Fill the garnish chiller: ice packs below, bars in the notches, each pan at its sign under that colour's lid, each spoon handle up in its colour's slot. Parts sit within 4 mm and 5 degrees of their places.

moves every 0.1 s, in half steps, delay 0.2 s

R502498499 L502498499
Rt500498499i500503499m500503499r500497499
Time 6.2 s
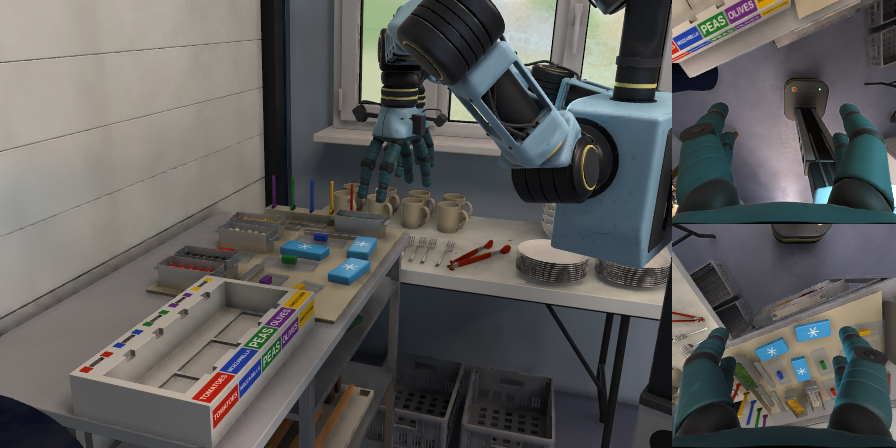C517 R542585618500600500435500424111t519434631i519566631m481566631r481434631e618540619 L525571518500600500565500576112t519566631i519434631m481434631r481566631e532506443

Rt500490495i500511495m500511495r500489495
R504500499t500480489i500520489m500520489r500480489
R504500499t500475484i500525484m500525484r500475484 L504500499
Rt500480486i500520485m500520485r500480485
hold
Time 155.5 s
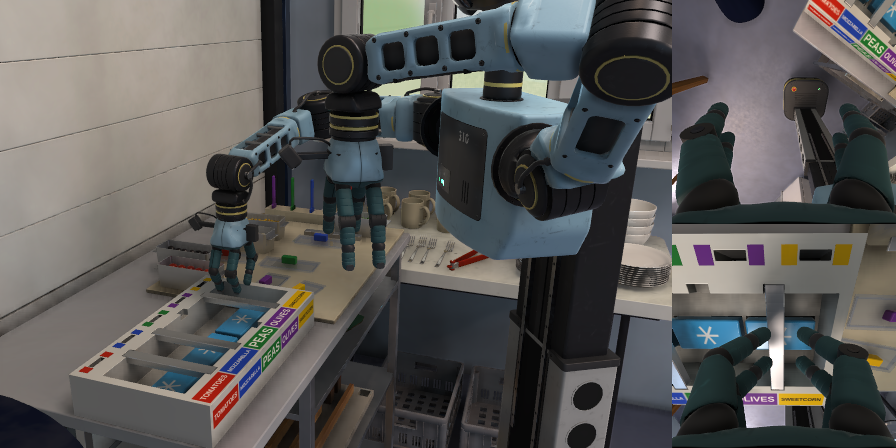C517 R451628551499600499531501595026t518479631i519522631m481521631r481479631e494555613 L506571450500600500480500598112t519566631i519434631m481434631r481566631e570506408

R541502650
R541502650
R541502650
R541502650
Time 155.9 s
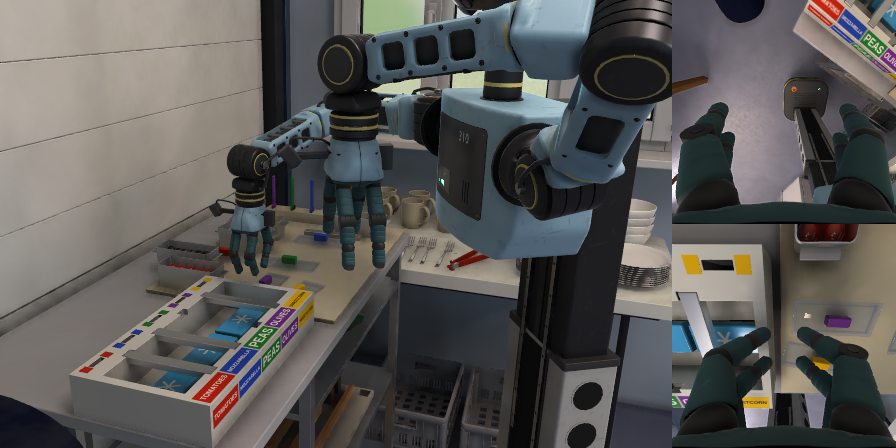C517 R457629574499600499531501595026t518479631i519522631m481521631r481478631e508555629 L506570450500600500480500598112t519566631i519434631m481434631r481566631e570506408

R541502650
R540502648502498499500
R540500648
R540500648
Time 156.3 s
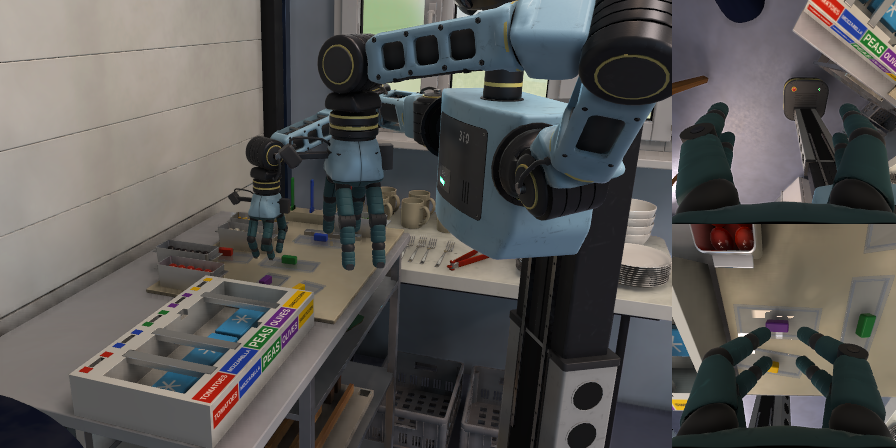C517 R463629598499600499530501595026t518479631i519522631m481521631r481478631e525554639 L506570450500600500480500598112t519566631i519434631m481434631r481566631e570506409

R541500647e579500515 Le497500499
R541502647e571502511
R540502646e559504507
R540502646e545502504
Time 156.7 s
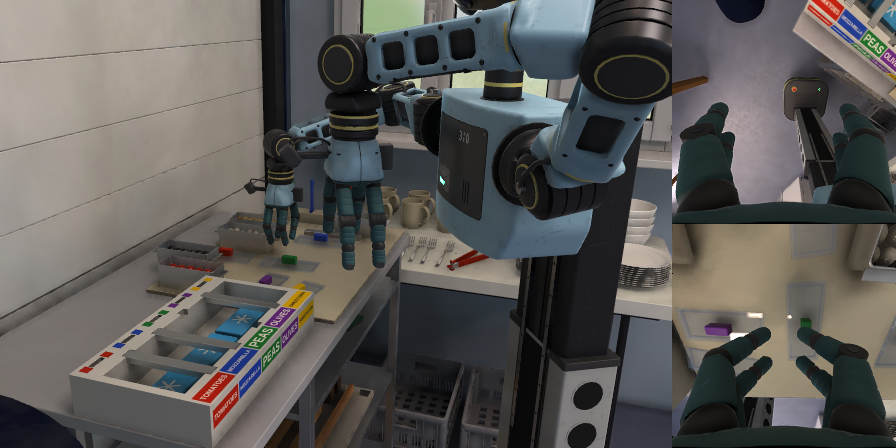C517 R469630622500600499530501595026t518479631i519522631m481521631r481478631e540553643 L505570450500600500480500598112t519566631i519434631m481434631r481566631e569506409

R540502646502498499500e539504501
R540504648
R539506647
R540510646
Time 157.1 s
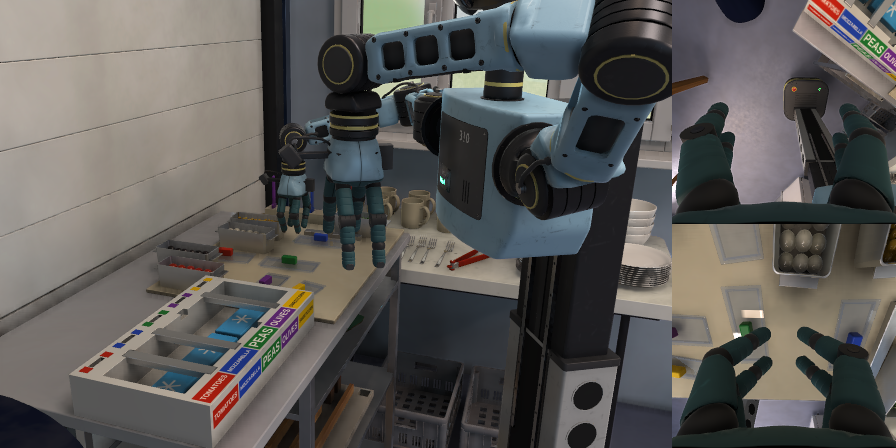C517 R475630645500600499529501596026t518479631i519522631m481521631r481478631e549554644 L506570450500600500480500598112t519566631i519434631m481434631r481566631e569506408

R540516641
R538524635
R532536618501498502500
R526544595
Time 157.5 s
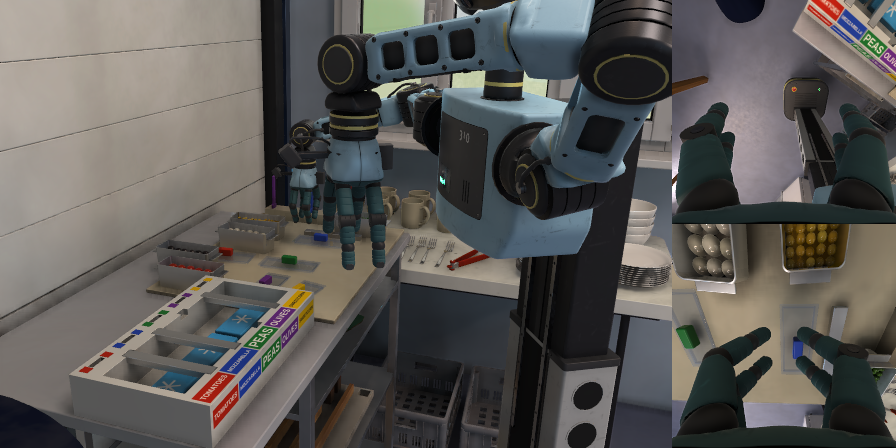C517 R481632669500600499529501596026t518479631i519522631m481521631r481478631e549554644 L505570450500600500480500598112t519566631i519434631m481434631r481566631e569506408

R517546563
R509544535
R504530514
hold
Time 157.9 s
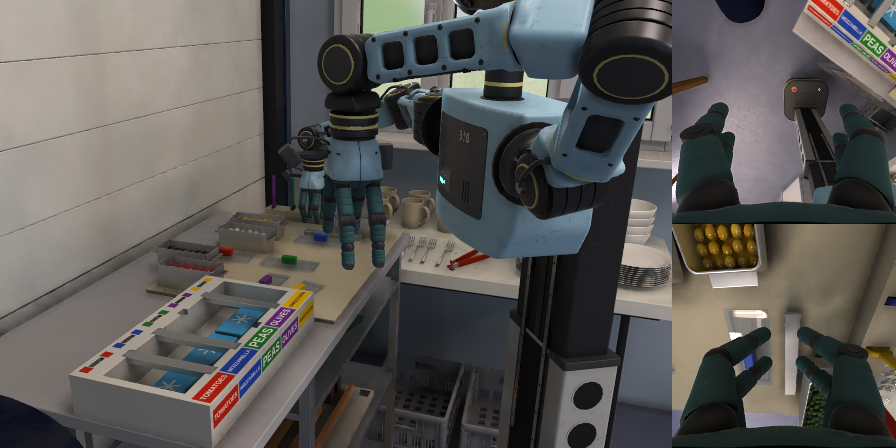C517 R485639685500600498528502596026t518479631i519522631m481521631r481478631e542555643 L505570450500600500480500598112t519566631i519434631m481434631r481566631e569506408

R502506499503500501500
R502500499
hold
R502498499
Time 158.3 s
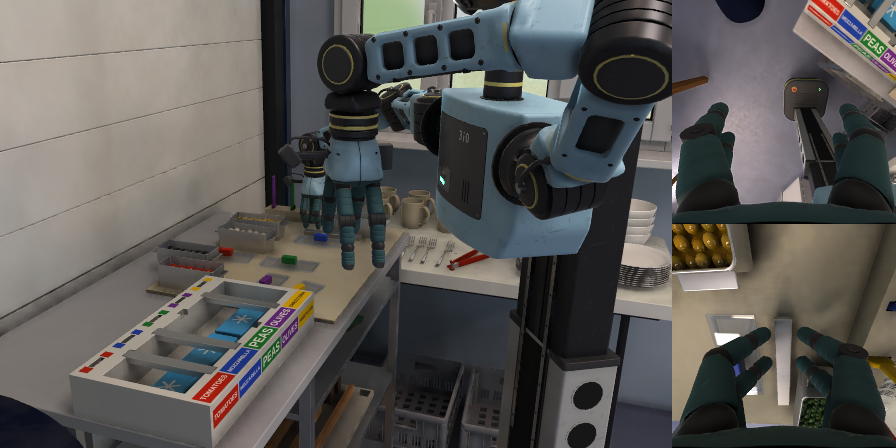C517 R485643687500600499528501596026t518479631i519522631m481521631r481478631e539555643 L505570450500600500480500598112t519566631i519434631m481434631r481566631e569506408

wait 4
R503498493
hold
hold
hold
